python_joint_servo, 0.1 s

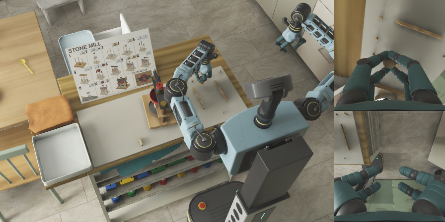R joints 126 72 -97 103 -72 114 -57, 408 -358 297, 0 0 -100, 1 -100 0, 34, tips 19 -25 109, 19 25 110, -19 25 109, -19 -26 110. L joints 93 6 -97 62 -85 85 -107, 543 -1 90, 0 0 -100, -96 -29 0, 0, tips 20 3 129, 19 -7 131, -19 -4 130, -19 6 131. Torso joints 714. Base. Camera -533 636 1649, 51 -21 -83, -37 -93 1
right.servo_j([2.205, 1.254, -1.690, 1.792, -1.258, 1.991, -0.988])
right.gripper.move(0.034)
right.move_thumb(0.019, -0.025, 0.109)
right.move_index(0.019, 0.025, 0.110)
right.move_middle(-0.019, 0.025, 0.109)
right.move_ring(-0.019, -0.026, 0.110)
left.servo_j([1.619, 0.104, -1.689, 1.083, -1.478, 1.485, -1.872])
left.gripper.move(0.000)
left.move_thumb(0.020, 0.003, 0.129)
left.move_index(0.019, -0.007, 0.131)
left.move_middle(-0.019, -0.004, 0.130)
left.move_ring(-0.019, 0.006, 0.131)
torso.move(0.714)
base.move(0.000, 0.000, 0.000)

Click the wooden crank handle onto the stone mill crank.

right.move_thumb(0.019, -0.027, 0.110)
right.move_index(0.019, 0.025, 0.109)
left.servo_j([1.626, 0.117, -1.685, 1.093, -1.475, 1.492, -1.875])
left.move_thumb(0.018, -0.015, 0.119)
left.move_index(0.019, 0.024, 0.111)
left.move_middle(-0.019, 0.024, 0.111)
left.move_ring(-0.019, -0.023, 0.111)
